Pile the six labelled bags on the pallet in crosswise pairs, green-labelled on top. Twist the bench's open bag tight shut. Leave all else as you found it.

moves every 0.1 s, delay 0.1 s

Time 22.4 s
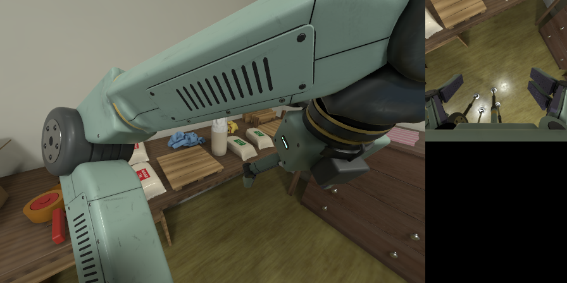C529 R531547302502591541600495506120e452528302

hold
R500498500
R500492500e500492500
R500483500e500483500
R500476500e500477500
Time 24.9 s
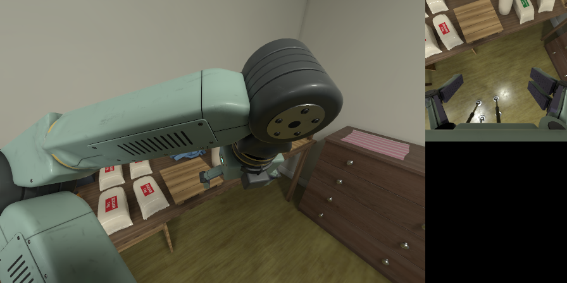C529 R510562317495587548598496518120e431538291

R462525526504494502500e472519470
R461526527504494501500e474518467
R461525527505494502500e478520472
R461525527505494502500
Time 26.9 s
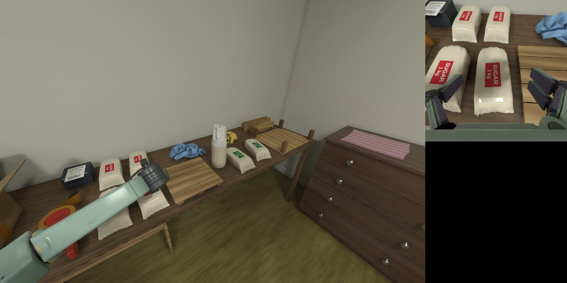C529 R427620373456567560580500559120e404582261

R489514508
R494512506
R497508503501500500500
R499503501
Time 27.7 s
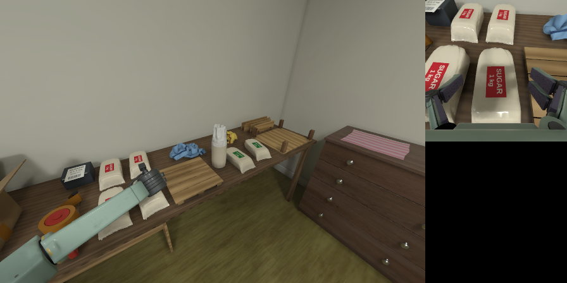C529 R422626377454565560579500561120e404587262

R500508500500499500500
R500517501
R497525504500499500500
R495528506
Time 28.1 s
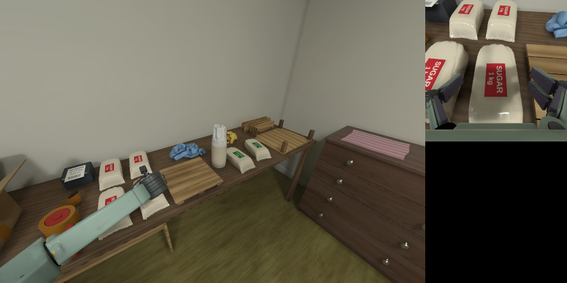C529 R422630377453565560579500562120e405589263

R495525506
R496519505
R496514505
R497511504
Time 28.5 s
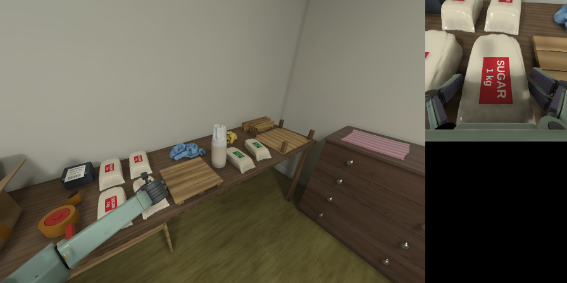C529 R420641380453565559578500562120e405595264

R498507502
hold
hold
R500500500500500500460
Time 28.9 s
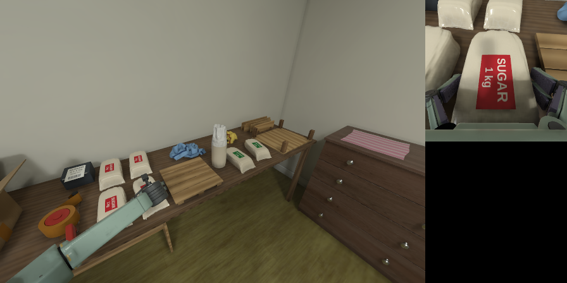C529 R419643381453565560578500562120e406597265

R500500500500500500460
R500500500500500500460
R500500500500500500460
R500500500500500500490
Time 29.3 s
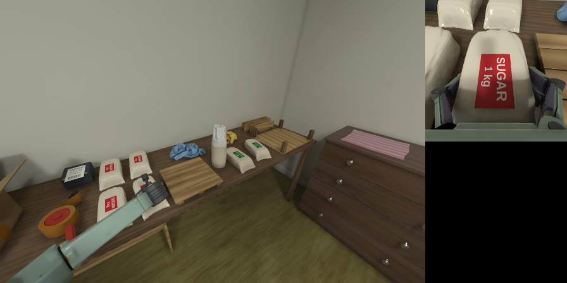C529 R420643381453565560578500562105e406597265

R500501500500500500490
R499502501500500500490
R499501501500500500490
R499502500500500500490
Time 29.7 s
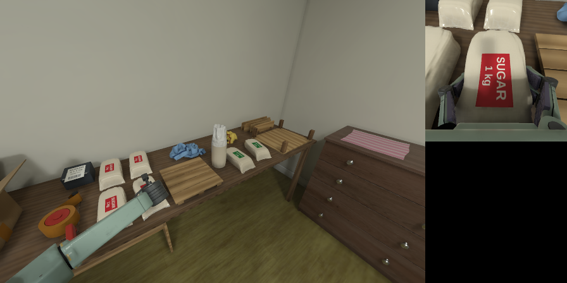C529 R420643381453565559578500562096e406597265

R498502501500500500490
R498502501500500500490
R498503501500501500490
R498503501500500501490
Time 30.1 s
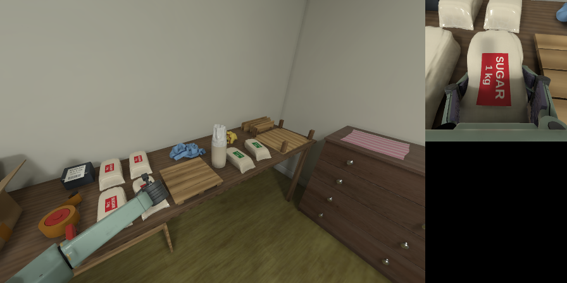C529 R420642381453565559578500562085e406597265

R498503501500500501490
R497503501500500500490
hold
hold
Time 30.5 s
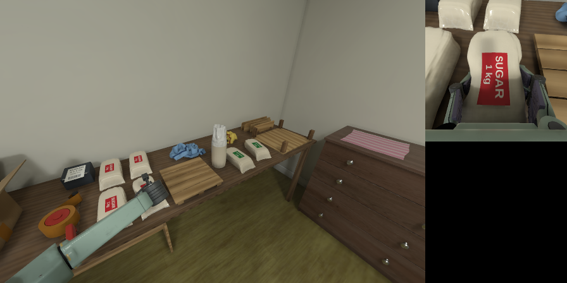C529 R420642381453565560578500562078e406597265

hold
hold
R497498501500500500490
R497493501
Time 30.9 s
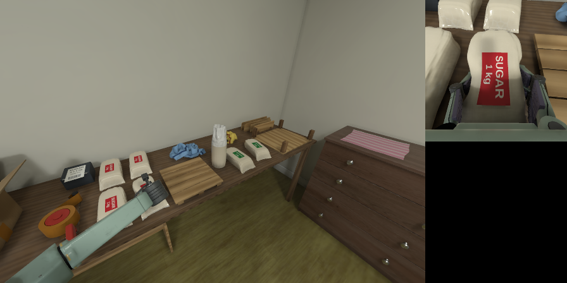C529 R420642381453565560578500562077e406597265

R497487501500500501495
R499480501e499486502
R502472501e499482503
R506466502
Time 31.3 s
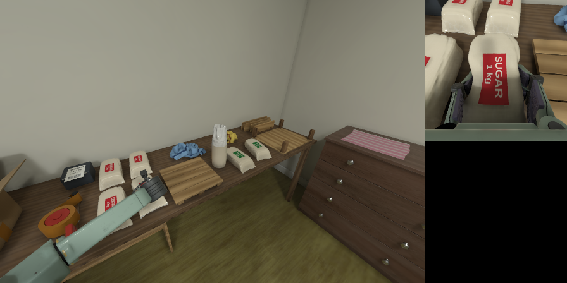C529 R420637381453565559578500562075e406594265

R509471504
R511481506
R508491504
R503495501
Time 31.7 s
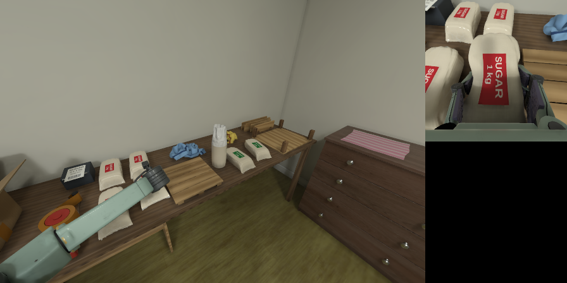C529 R423628382453565559578500562074e406588268

hold
hold
hold
hold
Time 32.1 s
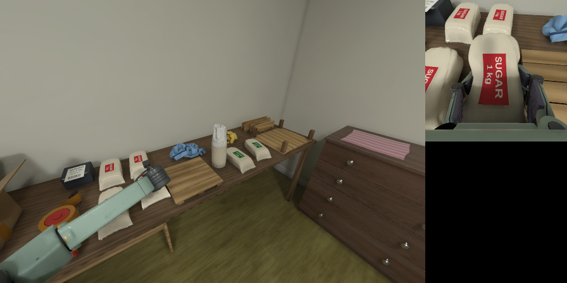C529 R423628383453565559578500562074e406588269

hold
hold
R509493505
R519488511501501500500
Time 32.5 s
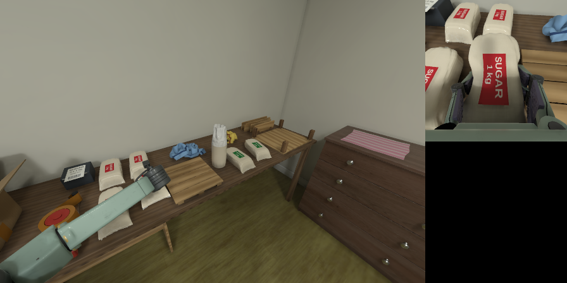C529 R424628383453565559578500562074e406588269

R532485518501502501500
R540486524501502501500
R547488528501502501500
R548490528500502501500e523492545
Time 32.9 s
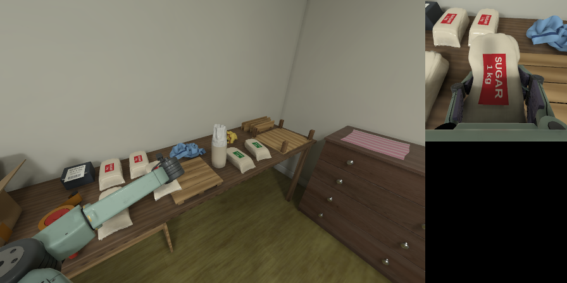C529 R438623392454565561580500560074e410586280

R548492528501502500500e526493543
R547493528501502500500e528496541
R548495528501503500500e530498539
R549497528501503501500e533499538
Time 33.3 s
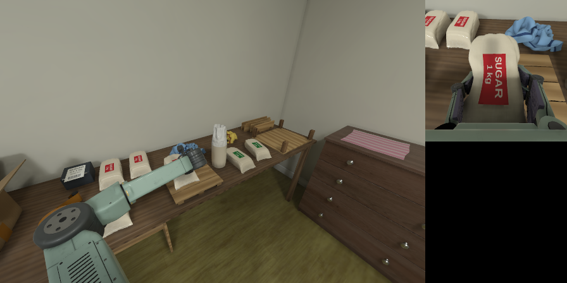C529 R458621405456564562581500558074e421584299

R546501526501502501500e534501534
R543505525501502500500e533502530
R531513518501502500500
R518519510
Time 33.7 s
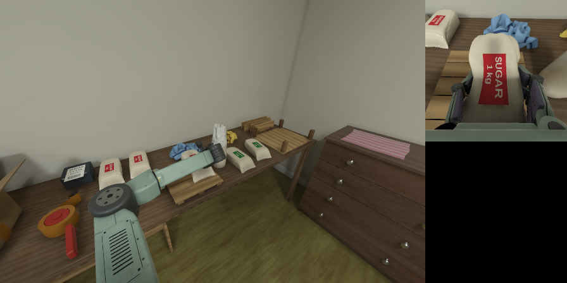C529 R478623417457564564583500556074e436584315

R506520504
R502518500
R500514498
R500511498
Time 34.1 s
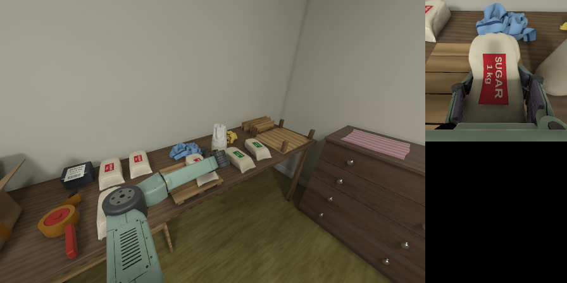C529 R481632419458564564584500555074e440589318

R499505499
R500500499
hold
hold
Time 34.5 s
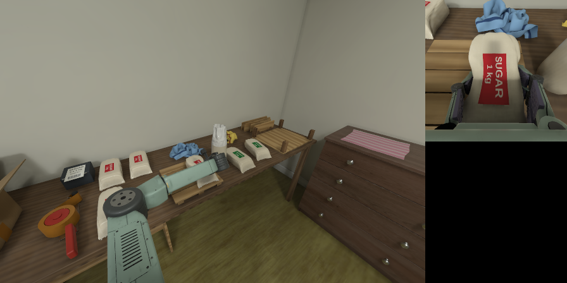C529 R481635419458564564584500555074e440591318

hold
hold
hold
hold
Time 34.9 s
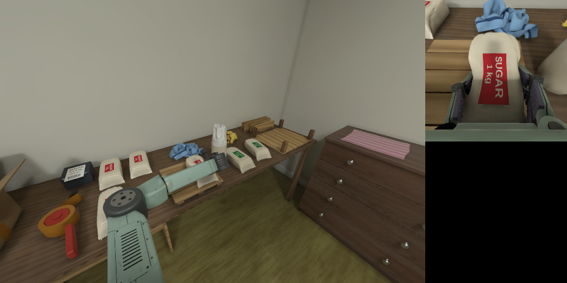C529 R481635419458564564584500555075e440591318

R500498499
hold
hold
hold
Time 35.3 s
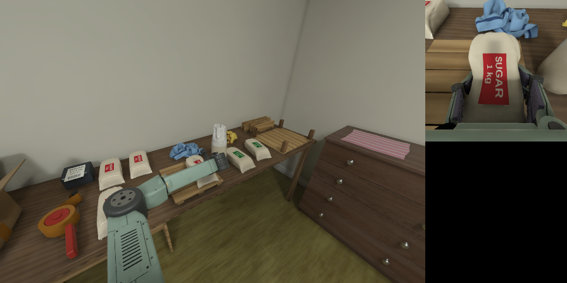C529 R481635419458564564584500555074e440591318

R500500500500500500528
hold
hold
hold
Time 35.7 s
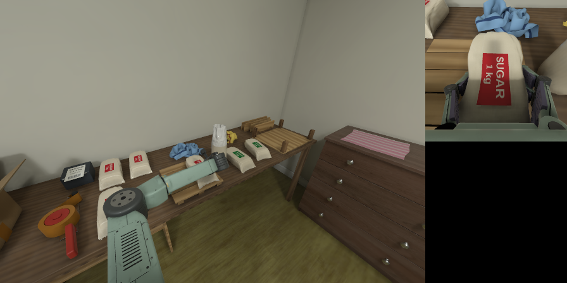C529 R481635419458564564583500555090e440591318

hold
hold
R500498500
R500493500
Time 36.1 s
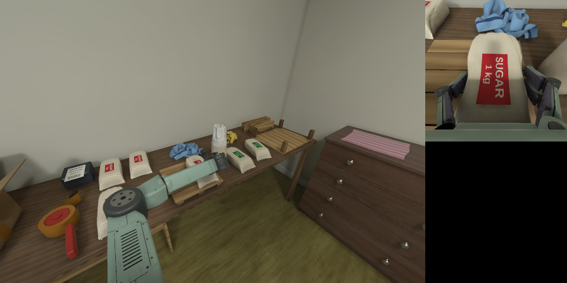C529 R481635419458564564584500555103e440591318

R500486500
R500479500
R498474499
R495470497
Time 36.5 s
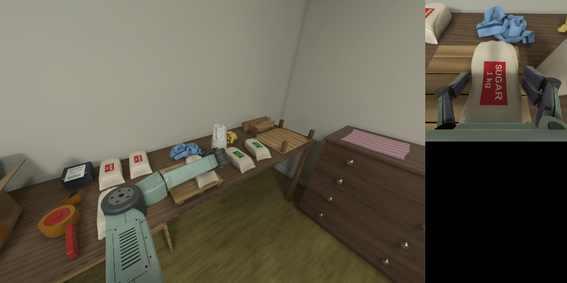C529 R481628419458564564584500555103e440588318

R489470492500500500517
R477477483
R465486475
R459493472
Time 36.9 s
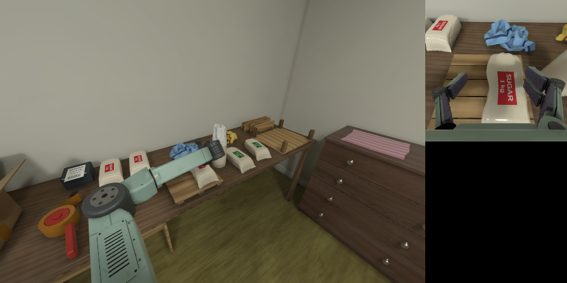C529 R473616413458564565584500555111e435582314

R458498471
R456501469500500500500
R455502469
R456502469499501500500
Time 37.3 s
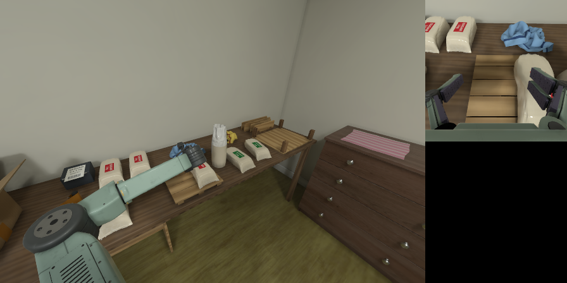C529 R455615400458563565584500554120e420583298

R456503469e475501453
R457504470e479502454
R457505470e482503452
R457506469e485503451
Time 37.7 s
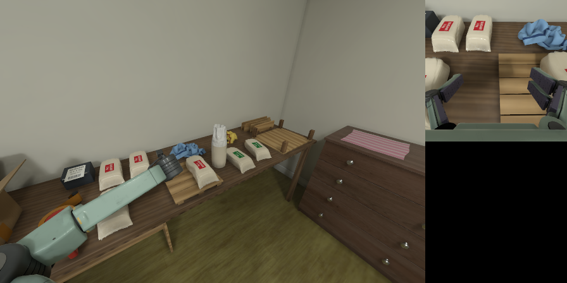C529 R436617387459564565585500553120e409584277

R457505470
R457505470
R458506470
R457507469499501499500
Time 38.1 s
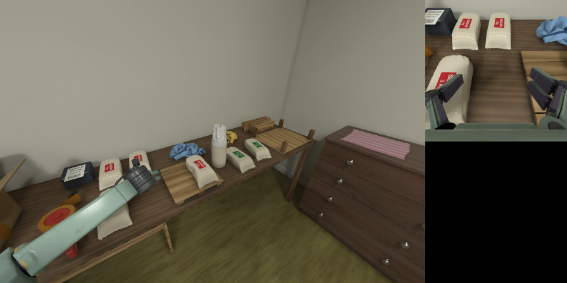C529 R417619373459564565584500554120e403586255

R459508470
R460509471e503502459
R464510475
R472509481
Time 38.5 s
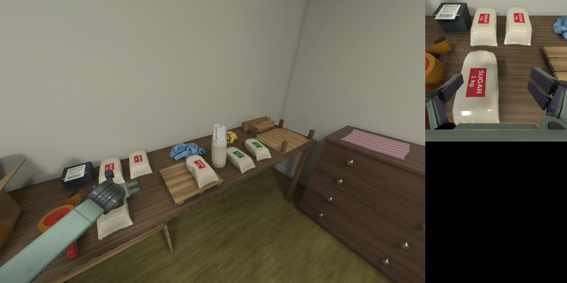C529 R400623361460565565585500553120e403588235

R481509487
R488510491
R493510494
R497506498
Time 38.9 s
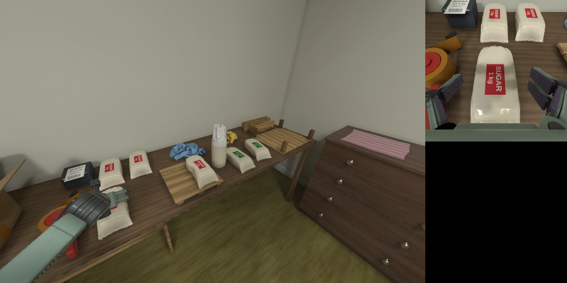C529 R392627355460565565585500553120e405591226

R499503500
R500501500
hold
hold
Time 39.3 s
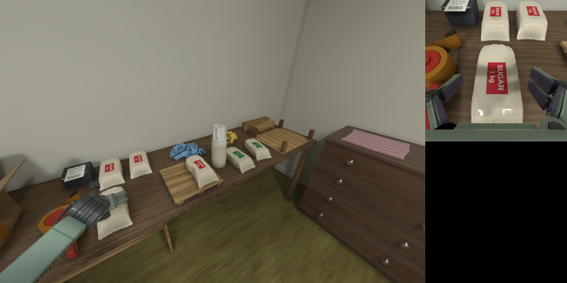C529 R392628355460565565585500553120e405592226

R499506503
R498514506499499500500
R497521509
R496523509
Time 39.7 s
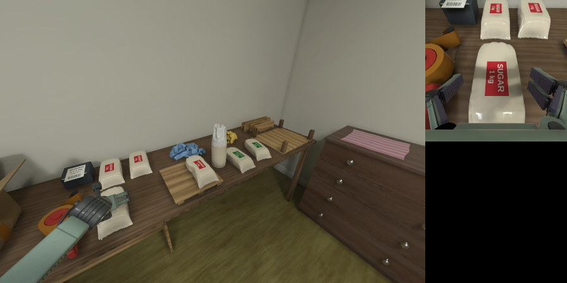C529 R391632357459565564585500553120e405594227

R496520507
R497517506
R497513505e500505504
R497511503
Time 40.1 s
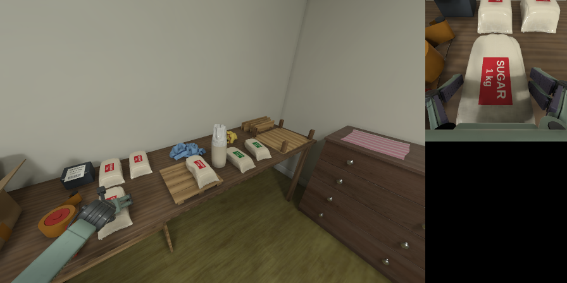C529 R390641360460565564585500553120e405599231

R499506502
hold
hold
R500500499500500500460
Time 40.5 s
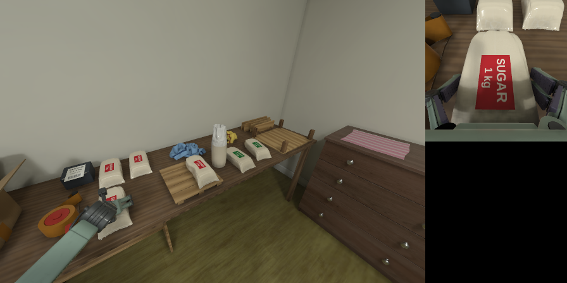C529 R389643361459565564585500553120e405600232

R500500500500500500460
R500500500500500500460
R500500500500500500460
R499500500500500500490
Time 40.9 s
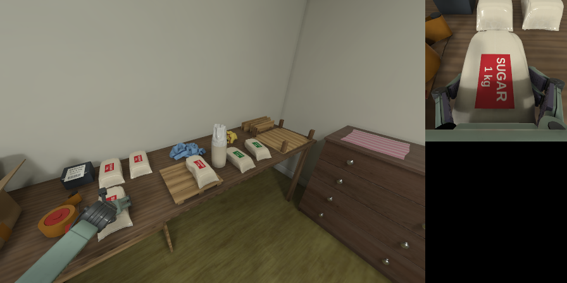C529 R389643361459565564584500554104e405600232

R499501501500500500490
R499502501500500501490
R499502501500501501490
R499502501500501500490
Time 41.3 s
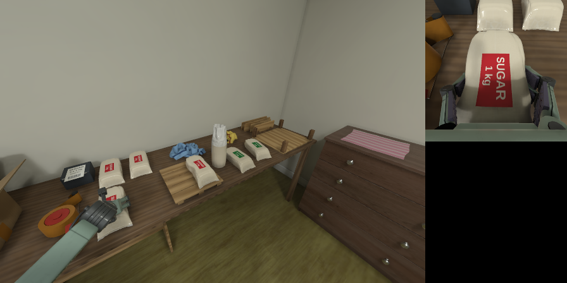C529 R389642361459565564584500554093e405600232

R498502501500500500490
R498503501500500500490
R498503501500500500490
R498503501500500500490
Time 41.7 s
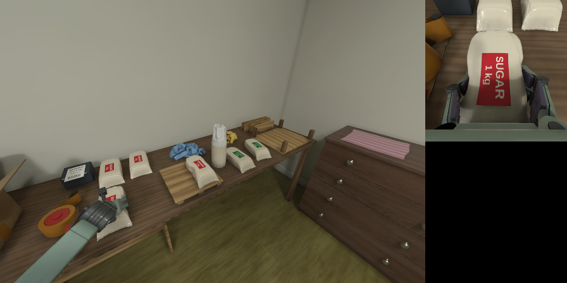C529 R389642361459565564585500553085e405600231

R498503501500500500490
hold
hold
R498503501
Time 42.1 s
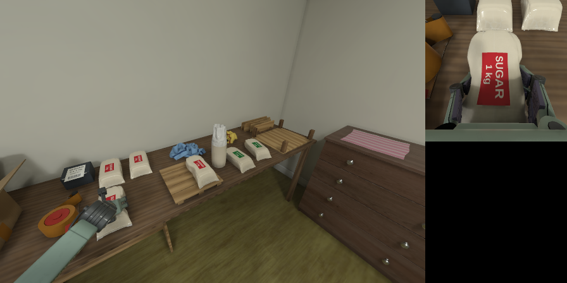C529 R389642360460565564585500553078e405600231

R498498501
R498493501500500501490
R498487501
R499480501501500500496
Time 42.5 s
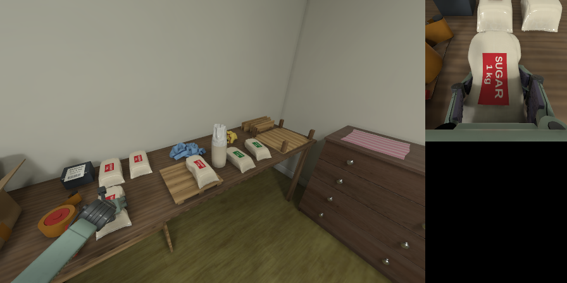C529 R389641360459566564585500553073e405599231

R502472502
R506467502500500501500e497480504
R510472504e497481506
R511481506e498489508
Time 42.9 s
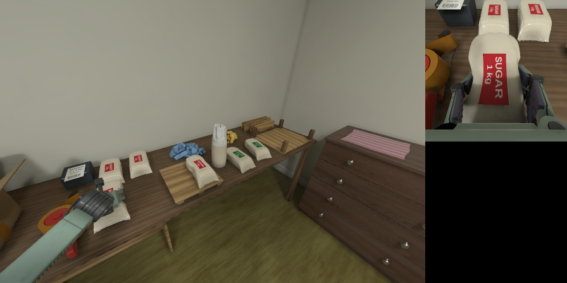C529 R391630361459565564585501553075e404593232

R507489505e499496506
R502494501501500500495e500498502
Re500498498
hold
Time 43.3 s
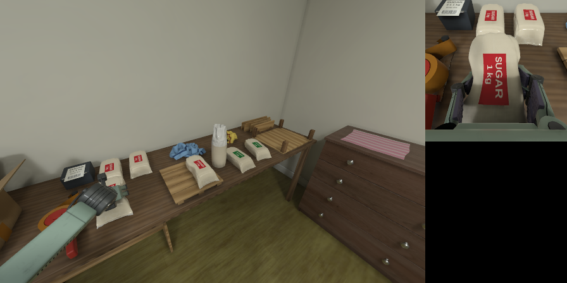C529 R393627363460565564584500553074e404591235

R501498499500500501500
hold
hold
hold
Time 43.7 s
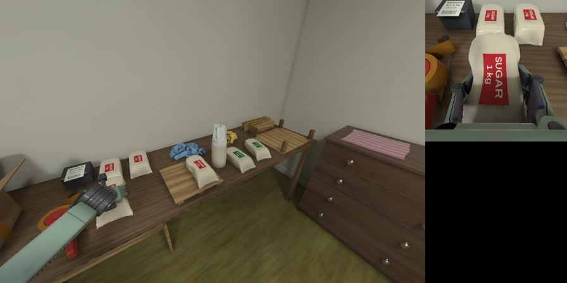C529 R393627363459565564585500553074e404590234

hold
hold
R501496499
hold
